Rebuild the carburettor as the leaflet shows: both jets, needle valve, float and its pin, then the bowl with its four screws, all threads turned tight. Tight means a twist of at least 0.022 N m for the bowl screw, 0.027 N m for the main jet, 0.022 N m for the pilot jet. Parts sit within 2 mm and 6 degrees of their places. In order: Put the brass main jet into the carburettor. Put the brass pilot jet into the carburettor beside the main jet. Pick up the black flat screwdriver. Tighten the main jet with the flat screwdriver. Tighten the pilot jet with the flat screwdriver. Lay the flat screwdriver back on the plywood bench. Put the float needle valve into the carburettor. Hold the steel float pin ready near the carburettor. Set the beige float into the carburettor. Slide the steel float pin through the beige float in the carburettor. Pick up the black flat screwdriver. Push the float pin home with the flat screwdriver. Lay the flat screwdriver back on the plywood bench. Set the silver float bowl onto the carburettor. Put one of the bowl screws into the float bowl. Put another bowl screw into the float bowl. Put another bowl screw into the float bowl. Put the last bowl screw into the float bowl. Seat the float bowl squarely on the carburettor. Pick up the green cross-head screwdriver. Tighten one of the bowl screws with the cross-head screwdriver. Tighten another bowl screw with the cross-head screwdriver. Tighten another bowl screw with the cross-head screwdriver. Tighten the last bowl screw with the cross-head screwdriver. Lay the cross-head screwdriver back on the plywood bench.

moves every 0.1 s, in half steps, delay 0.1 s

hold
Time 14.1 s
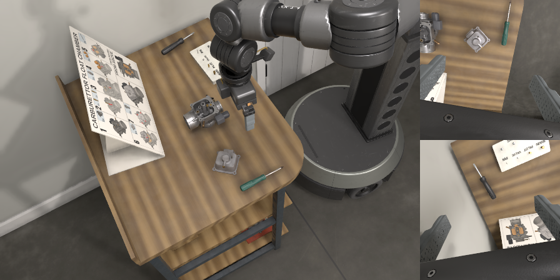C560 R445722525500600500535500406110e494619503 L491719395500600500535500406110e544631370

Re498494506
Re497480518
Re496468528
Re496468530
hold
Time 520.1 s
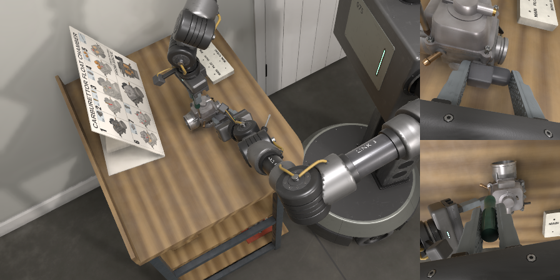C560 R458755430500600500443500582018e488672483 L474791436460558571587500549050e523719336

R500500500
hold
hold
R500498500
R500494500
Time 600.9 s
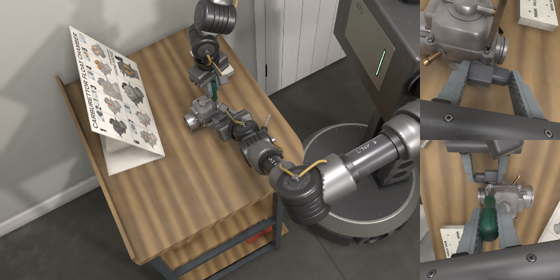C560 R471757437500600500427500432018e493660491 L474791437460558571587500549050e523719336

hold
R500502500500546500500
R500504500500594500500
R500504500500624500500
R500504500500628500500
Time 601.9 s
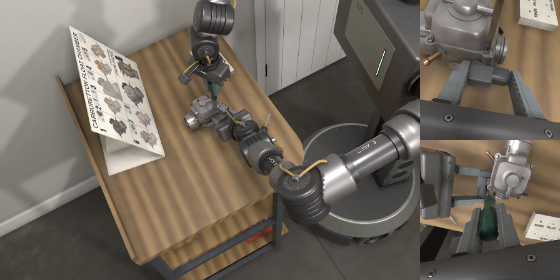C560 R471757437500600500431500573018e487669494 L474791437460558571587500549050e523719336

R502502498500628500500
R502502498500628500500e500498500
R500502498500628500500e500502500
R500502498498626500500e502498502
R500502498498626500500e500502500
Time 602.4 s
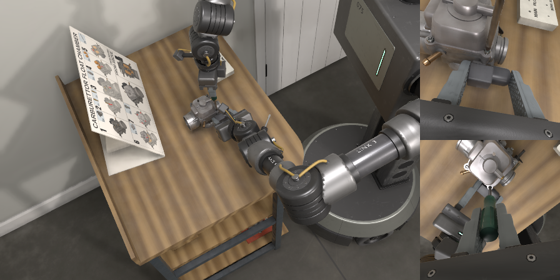C560 R471757437499600500530500595018e487669493 L474791437460557572587500549050e523719336

R500502498498628500500e498506502
R500502498498628500500e500500502
R498502498498628500500
R498502498498628500500e500500500
R498502498498626500500e498504502
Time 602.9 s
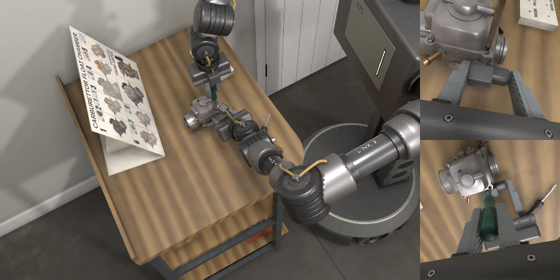C560 R470757437500600501598500519018e487670493 L474791437460558572587500549050e523719336

R498502500498628500500e502494502
R498502500498628502500
R498502500498620502500e495510507
R498502500498580502500
R498502500498536500500
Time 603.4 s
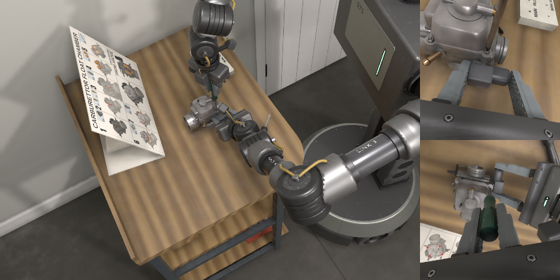C560 R470757437500600501571500430018e487671494 L474791437460558571587500549050e523719337

hold
hold
R500496498
R500490498
R500488498e499502504
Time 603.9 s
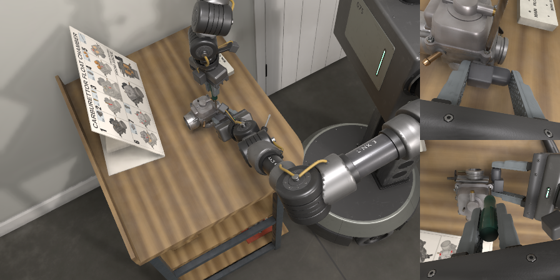C560 R470756437500600500568500427018e487671494 L474791437460558571587500549050e523719336

R500490500500492500500
R500496502500452500500
R500498500500408500500
R502500500500380500500e511476496
R502498500500374500500
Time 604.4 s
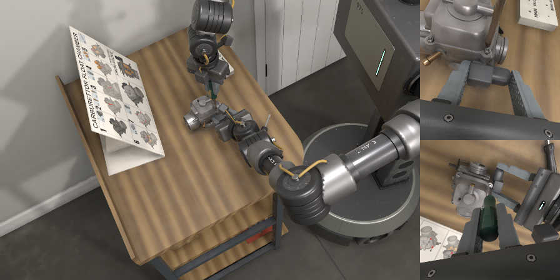C560 R470756437500600500595500469018e488669494 L474791437460558571587500549050e523719336

R502498500500374502500
R502500500500372502500e514474492
R502500500500372500500
R502498500500374500500
R502498500500374500500
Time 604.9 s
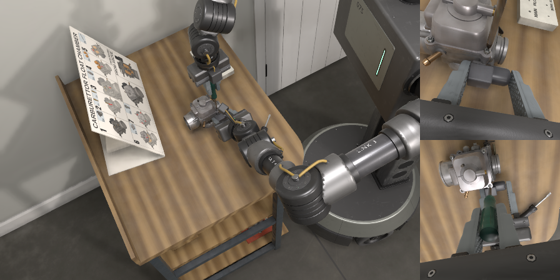C560 R471755437500600500580500561018e490664492 L474791437460558571587500549050e523719337

R502500502500372500500e518474489
R502500502500372500500
R500498502500374502500e513482494
R500498502500374502500
R500500502500372500500e498502502
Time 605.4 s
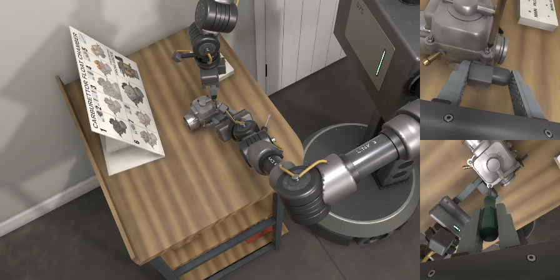C560 R471755437499600500474500597018e494658490 L474791437460558571587500549050e523719336

R500500502500374500500
R500500500500372500500e495504503
R500498500500372500500
R500498500500374500500e498504502
R498498502500374500500
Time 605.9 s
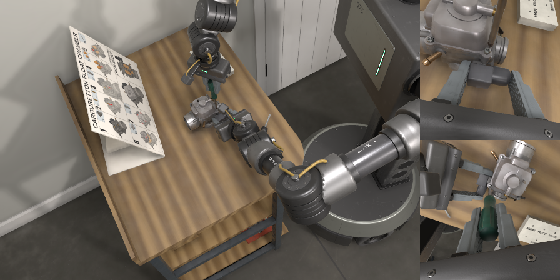C560 R471755437500600500403500524018e494658490 L474791437460558572587500549050e523719337

R498500502500374500500e498506502
R500500500500372500500e500500498
R500500498500380500500
R500500500500420500500
hold
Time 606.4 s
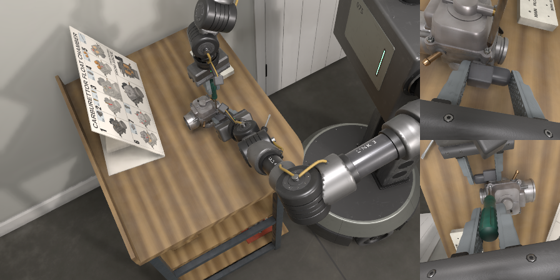C560 R470755437500600500422500437018e494658490 L474791437460558571587500549050e523719336

R500500502500494500500
hold
R500502500
hold
R500506500e491512503
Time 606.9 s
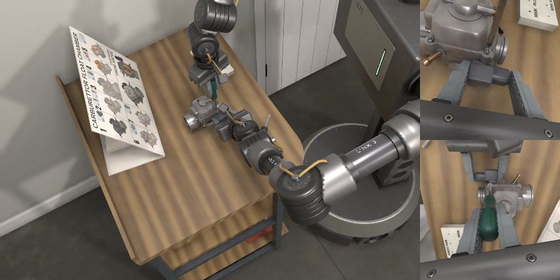C560 R470756437500600500427500432018e495657490 L474791437460558571587500549050e523719336

R500508500e489516506
R500508500500498500500e491514504
hold
hold
hold
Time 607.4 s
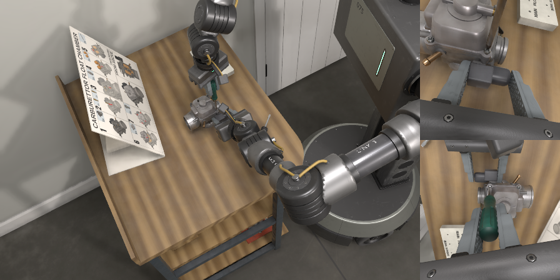C560 R470757437500600500427500431018e493659490 L474791437460558571587500549050e523719337

R500496500
R502492500
R502490500
hold
hold
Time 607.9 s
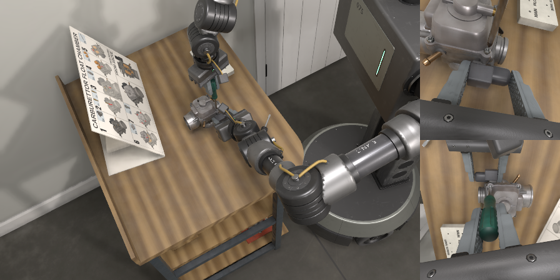C560 R471755437500600500428500431018e494658491 L474791437460558571587500549050e523719336

R500502500
hold
R500504500
R500506500
R500508500
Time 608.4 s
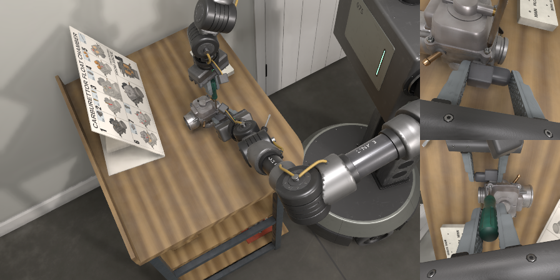C560 R470756437500600500428500431018e494659491 L474791437460558571587500549050e523719336

R500506500
hold
hold
R500496498
R502492498
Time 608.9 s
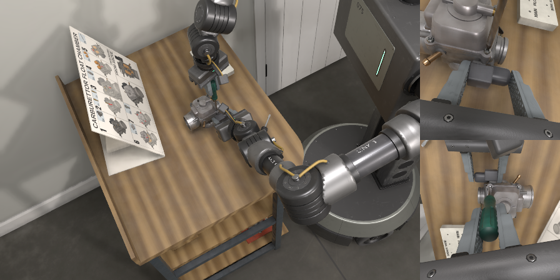C560 R470757437500600500428500431018e493659490 L474791437460558571587500549050e523719336

R502490498
R502494500
hold
R500502500
hold
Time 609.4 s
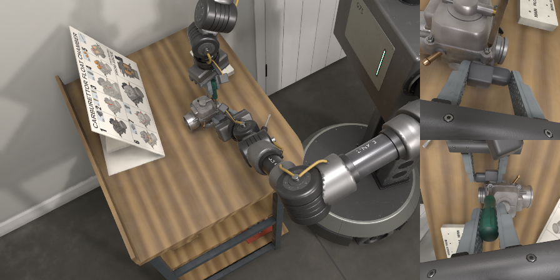C560 R471755437500600500428500431018e494659490 L474791437460558571587500549050e523719336

R500504500
R500506500
R500508500
R500506500
hold
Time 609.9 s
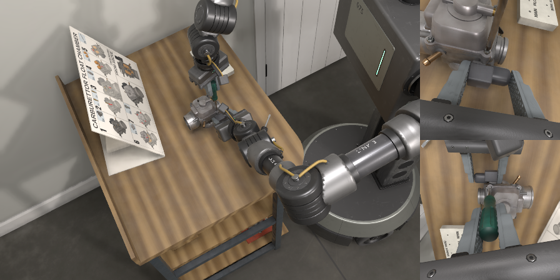C560 R471757437500600500428500431018e493660490 L474791437460558571587500549050e523719336

hold
hold
R500500502500548500500
R500502502500596500500
R500502502500624500500
R500502502500626500500
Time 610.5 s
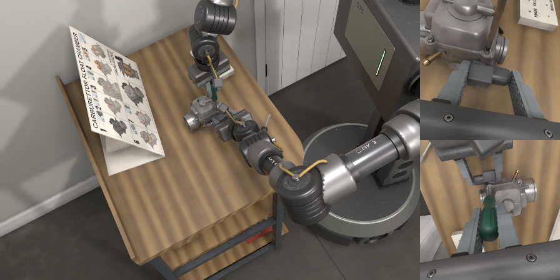C560 R471757437500600500406500465018e491663492 L474791437460558571587500549050e523719336

R502502500500628500500
R502502500500628500500e487522506
R502502500500628500500
R500502500500628500500
R500502500500628498500
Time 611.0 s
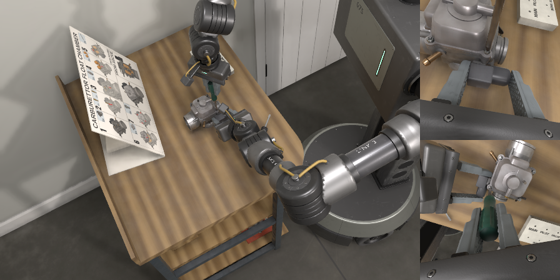C560 R471757437499600500424499565018e488668494 L474791437460557572587500549050e523719336

R500502500498628498500e496508501
R502502500498628500500
R502502498500626500500e503494496
R500502498500626500500
R500502498500628498500e503496494
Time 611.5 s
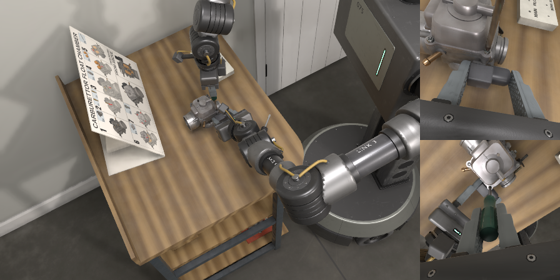C560 R471757437499600500521500598018e487670494 L474791437460558571587500549050e523719337

R500502498498626500500e500500498
R500502498498626500500e500500500
R500502498498628500500e500502500
R498502498498628500500
R498502498498628500500e500502502
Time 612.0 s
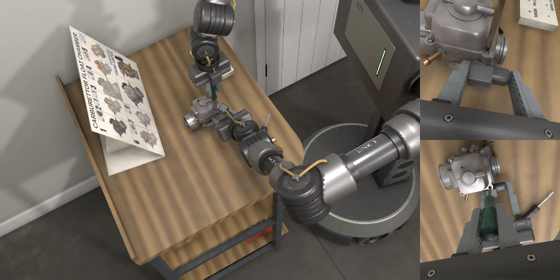C560 R471757437500600500592500539018e487669493 L474791437460557572587500549050e523719336

R498502500498626500500e497502504
R498502500498626500500e502494502
R498502500498618500500
R498502500498580500500
hold
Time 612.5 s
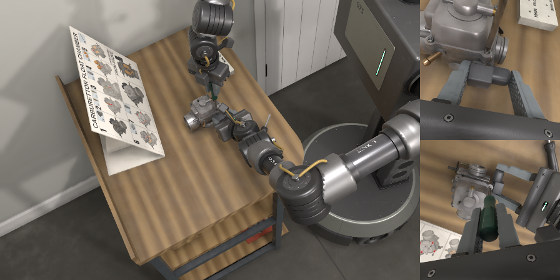C560 R470757437500600500574500433018e487670494 L474791437460557572587500549050e523719336

R500502498500508502500
R500500498
R500496498
R498490500
R498488500
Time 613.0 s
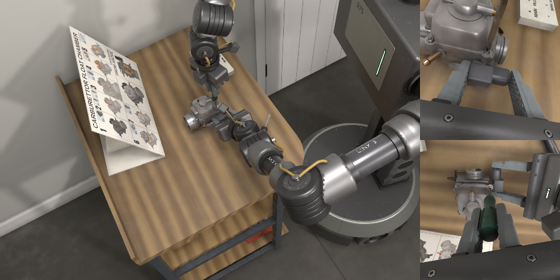C560 R470757437500600501568501427018e487670493 L474791437460558572587500549050e523719337

R500490500498492500500e506486501
R502494500500452500500
R504496499500408500500
R504500499500380500500
R502500498500374500500
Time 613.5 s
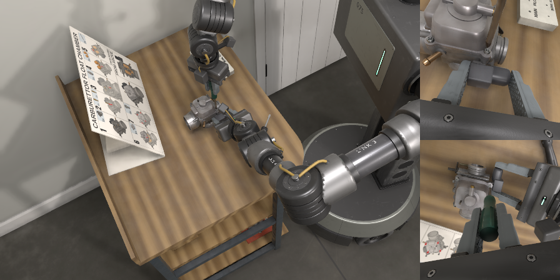C560 R470755437500600500586500450018e488667493 L474791437460558571587500549050e523719337

R500500502500374500500
R502498500500372500500
R502500500500372500500
R502498500500374502500e516474491
R502500502500374502500
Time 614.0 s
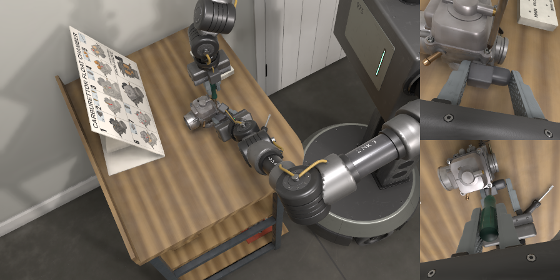C560 R471755437500600500586500552018e491663492 L474791437460558571587500549050e523719336

R500498502500372500500
R500500502500372500500
R500498500500372500500e509488496
R502500500500374500500e502498500
R500500502500374500500
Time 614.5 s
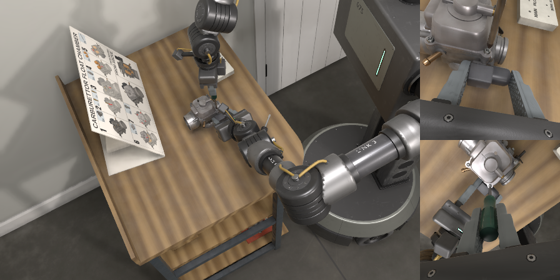C560 R471755437500600500496500600018e494658490 L474791437460558571587500549050e523719337

R500500502500374500500e497502504
R500498502500372500500
R500498500500372500500e497504504
R500498502500372500500e500502502
R498500502500374500500e495506503
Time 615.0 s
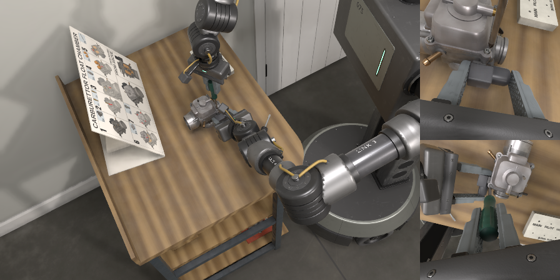C560 R471755437500600500406500535018e494658490 L474791437460558571587500549050e523719336

R498500500500372500500
R500500498500374500500e500500498
R500498500500380500500e498502502
R500498502500422500500
R500500500500466500500
